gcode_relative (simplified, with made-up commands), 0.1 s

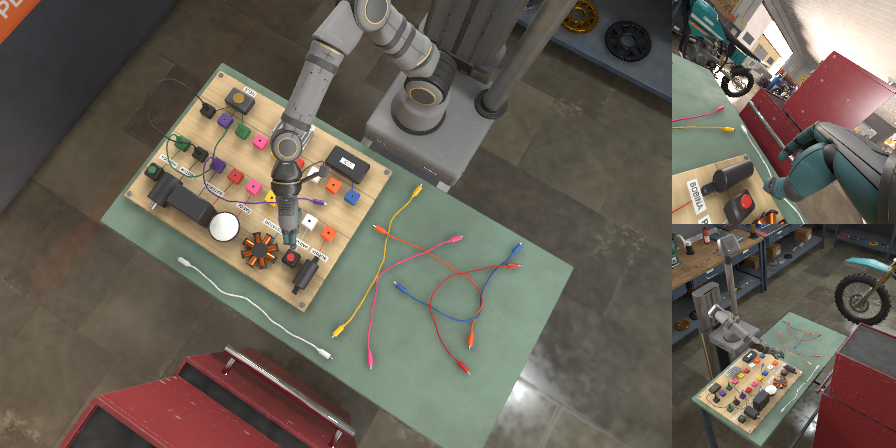R 548 -67 140, 27 24 -93, 85 40 35, 16, tips 12 19 105, 13 59 105, 6 36 63. Base. Camera 685 124 1159, -20 -12 -97, -53 85 0

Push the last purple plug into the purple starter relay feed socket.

G91 G1 X-20.4 Y-6.1 Z6.3 A3.7 B5.0 C1.1 S15.8
